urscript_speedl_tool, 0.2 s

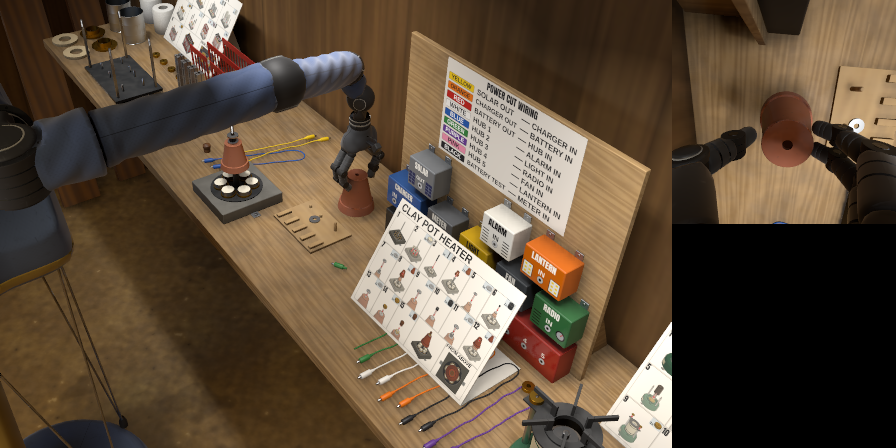R 82 1336 1863, 1 100 0, -82 0 -58, 70, tips 0 -47 175, 15 45 176, -15 45 176. Base. Camera 1439, 1 63 78, 100 -1 0

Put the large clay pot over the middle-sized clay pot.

speedl(in_tool([0.000, 0.000, 0.000, 0.00, 0.00, 0.00]), a=5)
rq_move(153)
set_thumb([0.000, 0.019, -0.026])
set_index([0.000, -0.021, -0.027])
set_middle([0.000, -0.020, -0.025])
set_base([0.000, 0.000, 0.00])
